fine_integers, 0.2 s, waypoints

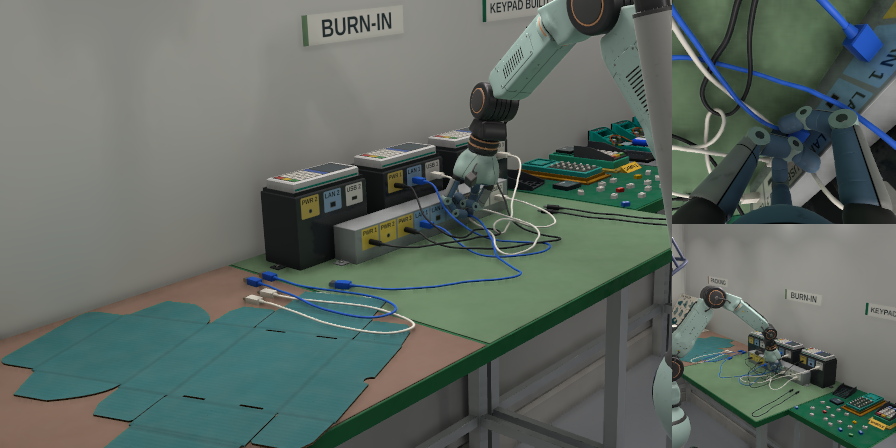R 525 -91 826, 25 8 -96, 97 -3 25, 14, tips 0 28 101, 8 -2 127, -9 -2 127. Base. Camera -580 1333 1338, 69 -67 -27, -70 -71 -6
52547,-9095,82642,21427,20954,3578,1426,0,2812,10098,826,-201,12715,-853,-197,12725,0,0,0

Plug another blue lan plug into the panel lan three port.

53736,-9155,82643,20992,20703,3055,0,0,2782,10034,-27,77,12322,144,160,12291,25,-2,0
